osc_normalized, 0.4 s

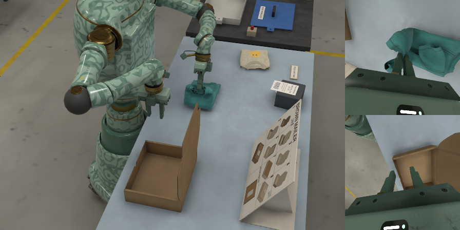R 295 -312 224, 1 0 -100, 100 4 1, 39. L 369 43 114, 3 -33 -94, -6 94 -33, 7. Base. Camera 796 -1519 1366, -25 71 -66, 95 33 -1

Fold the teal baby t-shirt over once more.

[0.000, 0.000, 0.000, 0.000, 0.000, 0.000, 0.28, -0.011, 0.231, -0.033, -0.273, -0.011, 0.000, 0.90, 0.000, 0.000, 0.000]
